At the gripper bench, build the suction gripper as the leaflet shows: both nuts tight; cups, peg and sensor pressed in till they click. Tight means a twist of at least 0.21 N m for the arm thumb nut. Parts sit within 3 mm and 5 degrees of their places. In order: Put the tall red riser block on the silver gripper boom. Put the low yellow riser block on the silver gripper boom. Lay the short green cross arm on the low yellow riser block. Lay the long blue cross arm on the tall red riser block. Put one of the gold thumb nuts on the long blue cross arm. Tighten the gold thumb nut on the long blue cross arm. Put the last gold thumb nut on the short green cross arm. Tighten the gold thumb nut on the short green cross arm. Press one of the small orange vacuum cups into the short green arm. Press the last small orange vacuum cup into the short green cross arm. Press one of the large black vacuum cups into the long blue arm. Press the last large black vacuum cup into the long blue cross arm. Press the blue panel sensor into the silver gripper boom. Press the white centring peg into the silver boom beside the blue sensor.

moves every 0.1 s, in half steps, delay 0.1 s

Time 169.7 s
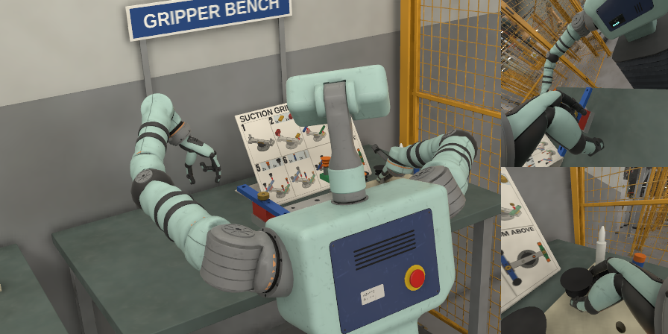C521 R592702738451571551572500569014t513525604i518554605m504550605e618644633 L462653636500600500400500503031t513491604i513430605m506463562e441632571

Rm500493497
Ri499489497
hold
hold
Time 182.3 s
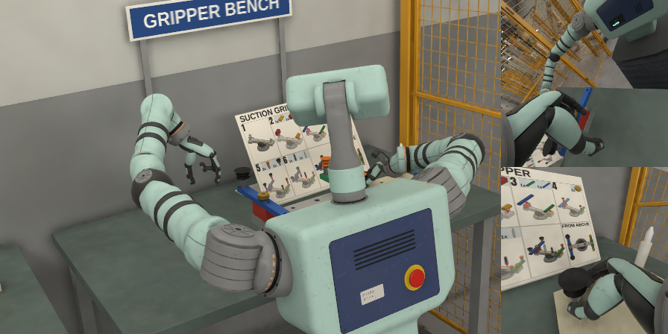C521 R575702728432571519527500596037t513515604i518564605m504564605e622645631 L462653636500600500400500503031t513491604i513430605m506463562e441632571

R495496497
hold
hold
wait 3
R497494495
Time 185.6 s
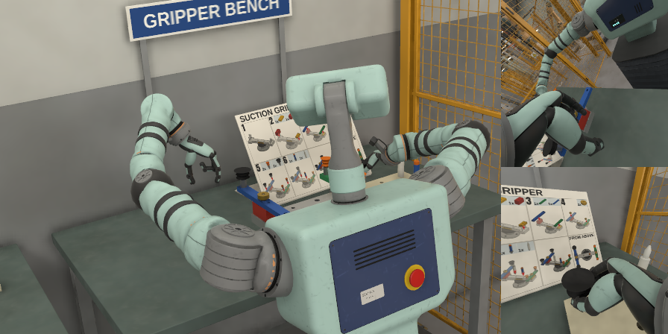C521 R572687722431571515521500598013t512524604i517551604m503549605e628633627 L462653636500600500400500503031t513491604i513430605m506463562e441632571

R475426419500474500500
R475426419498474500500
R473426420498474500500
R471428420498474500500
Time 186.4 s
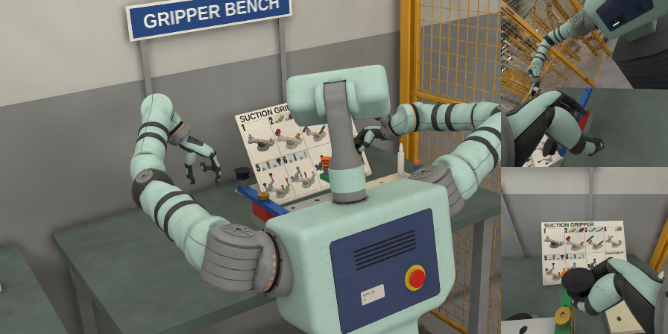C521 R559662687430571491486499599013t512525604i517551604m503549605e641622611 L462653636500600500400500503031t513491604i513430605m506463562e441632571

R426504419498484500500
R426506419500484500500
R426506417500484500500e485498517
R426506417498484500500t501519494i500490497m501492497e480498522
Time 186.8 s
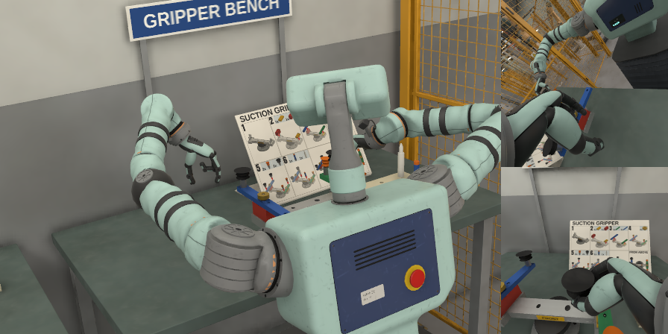C521 R546663671432571483476500597013t512525604i517551604m503549605e641622612 L462653636500600500400500503031t513491604i513430605m506463562e441632571

R426506419498484502500
R427506421500484500500
R426506419500484500500
R428506419500484500500
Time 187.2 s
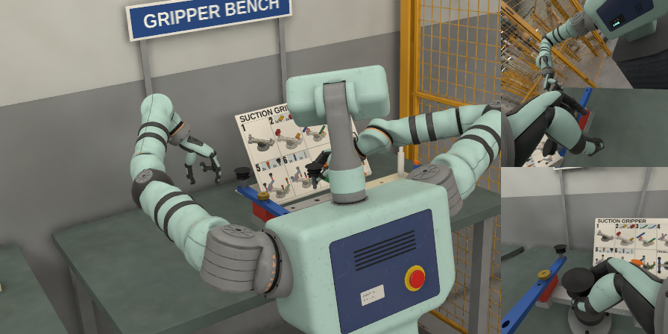C521 R528665651434571474463500593013t512525604i518551604m503549605e634622619 L462653636500600500400500503031t513491604i513430605m506463562e441632571

R433506424500486500500
R436506429500486502500
R449504443498488502500
R465500460498492500500
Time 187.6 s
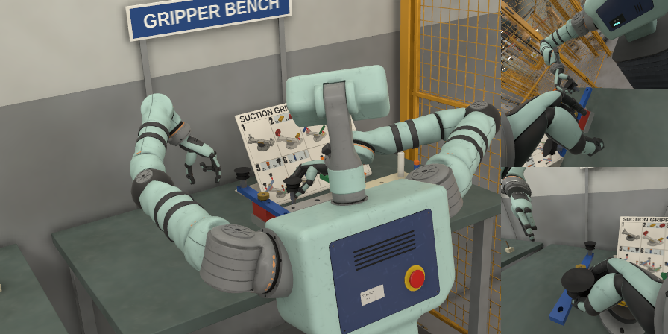C521 R515667637437571468455499589013t512525604i518551604m503549605e627625626 L462653636500600500400500503031t513491604i513430605m506463562e441632571

R483500477
Re491496504
hold
R500496498
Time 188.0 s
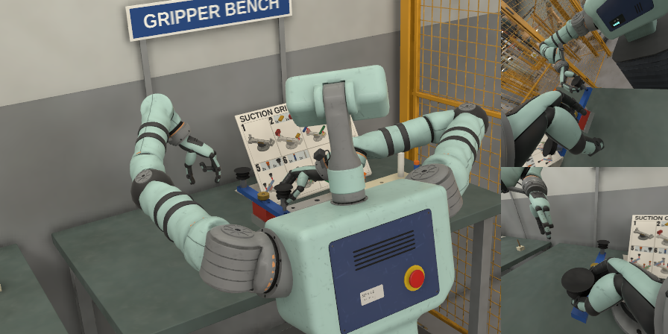C521 R510668631438570465451500587013t512525604i518551604m503549605e622626629 L462653636500600500400500503031t513491604i513430605m506463562e441632571

hold
hold
hold
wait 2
R502498498
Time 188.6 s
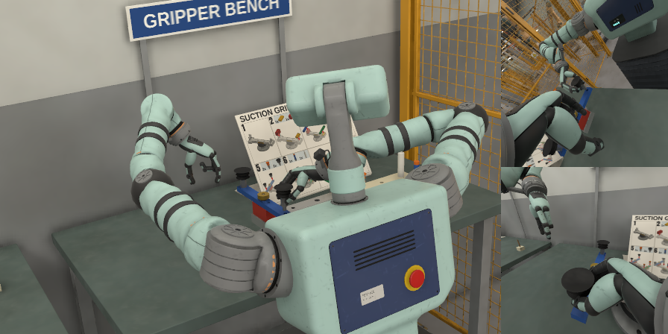C521 R510668631438570465451500587013t512525604i518551604m503549605e622626629 L462653636500600500400500503031t513491604i513430605m506463562e441632571

hold
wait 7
R499498496
R501500496
R502502498
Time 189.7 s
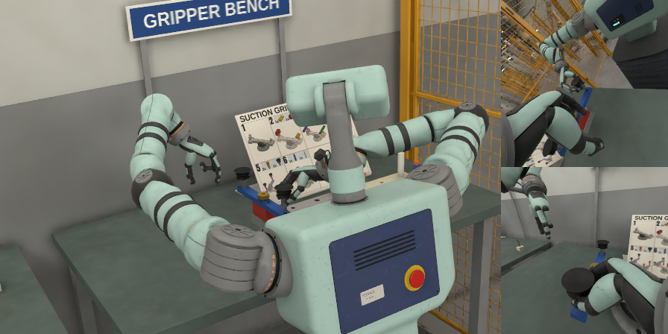C521 R511668631438570465451500587013t512525604i518551604m503549605e622626629 L462653636500600500400500503031t513491604i513430605m506463562e441632571

R500502498500500498500
R500502498
R500502498
R501504496
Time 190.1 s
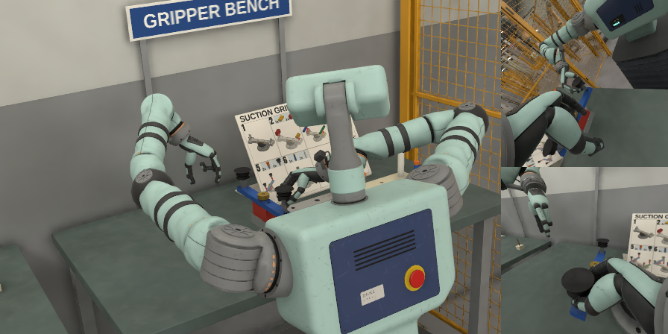C521 R511669632438571465451501587013t512525604i518551604m503549605e622626629 L462653636500600500400500503031t513491604i513430605m506463562e441632571

R501504496
R500504498
R500504498
R499504496
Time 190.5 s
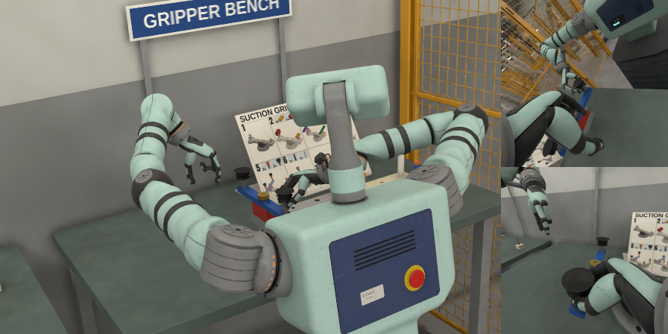C521 R511671632438571465451501587013t512525604i518551604m503549605e622627629 L462653636500600500400500503031t513491604i513430605m506463562e441632571

R499504496
R500502498
hold
hold
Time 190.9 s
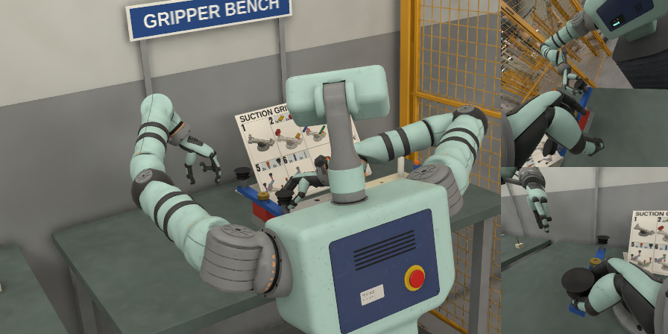C521 R511672632438571465451501587013t512525604i518551604m503549605e622628629 L462653636500600500400500503031t513491604i513430605m506463562e441632571

R499502496
R499506496
R499508496i499490497m501491496
R499508496
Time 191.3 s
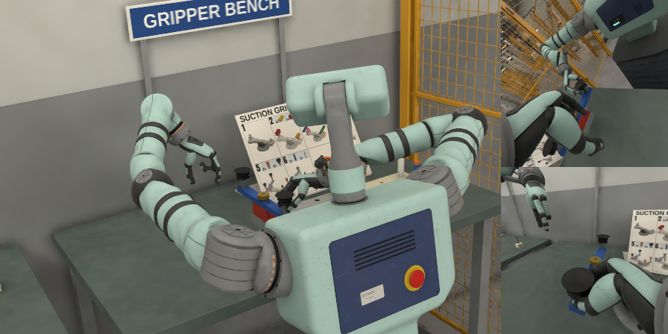C521 R511674632438571465451501587013t512525604i518551604m503549605e622628630 L462653636500600500400500503031t513491604i513430605m506463562e441632571

R499510496
R499512496
R499512496
R497510496t501518494i500489496m499493497
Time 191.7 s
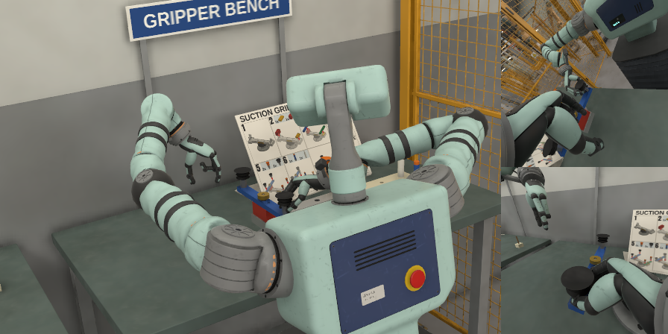C521 R511674632438570465451500587012t514525604i517551604m504549605e622629630 L462653635500600500400500503031t513491604i513430605m506463562e441632571

R497504496500500498500
R499496496
R499492496
R499488496
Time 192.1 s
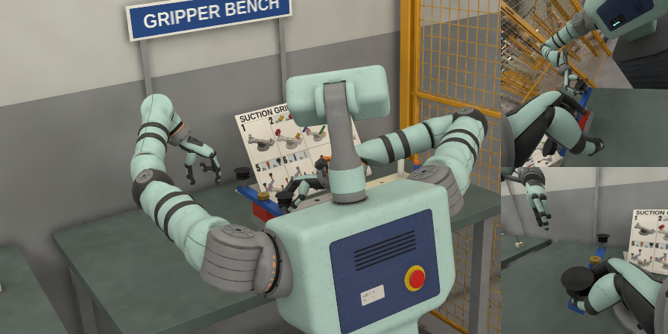C521 R511674632439571465451501587012t513525604i518551604m503549605e622629630 L462654636500600500400500503031t513491604i513430605m506463562e441632571

R499488496
hold
hold
hold
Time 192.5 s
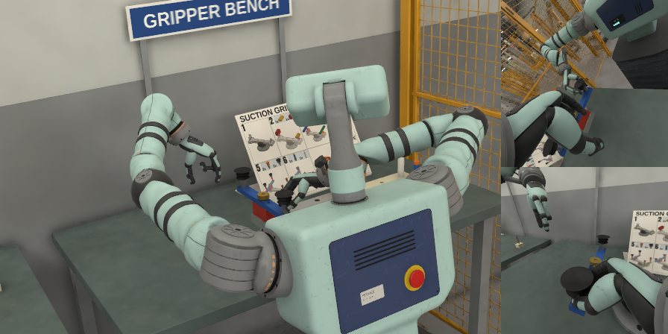C521 R511673631439571465451501587012t513525604i518551604m503549605e622628630 L462653636500600500400500503031t513491604i513430605m506463562e441632571

hold
hold
R499496496
R499498496
R499504496
